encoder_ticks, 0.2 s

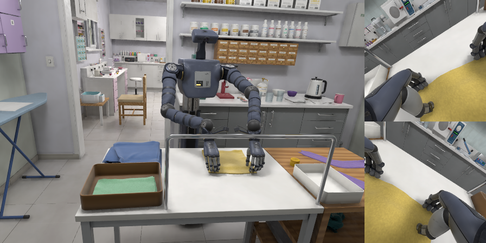R joints 46 15 -48 63 18 -59 53, 691 -125 23, 3 13 -99, 98 -21 0, 41, tips 15 19 124, 21 75 125, 4 75 125, -13 75 122, -27 77 109. L joints 75 6 -112 36 86 -27 33, 733 53 24, -2 -13 -99, -98 18 0, 40, tips 15 -19 124, 21 -75 125, 4 -74 126, -13 -75 121, -28 -78 109. Torso joints 744. Base. Camera 1665 -623 614, -91 28 -31, 28 96 4
2568,2220,1500,2769,2252,1371,2647,41,15,19,124,21,75,125,4,75,125,-13,75,122,-27,77,109,2896,2111,773,2454,3030,1740,2427,40,15,-19,124,21,-75,125,4,-74,126,-13,-75,121,-28,-78,109,744,0,0,2048

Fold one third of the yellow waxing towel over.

2568,2220,1500,2769,2252,1372,2646,41,15,18,124,21,75,125,4,75,125,-13,75,122,-27,77,109,2894,2109,775,2450,3032,1740,2423,40,15,-20,124,21,-74,125,4,-74,126,-13,-75,121,-28,-78,109,744,0,0,2048
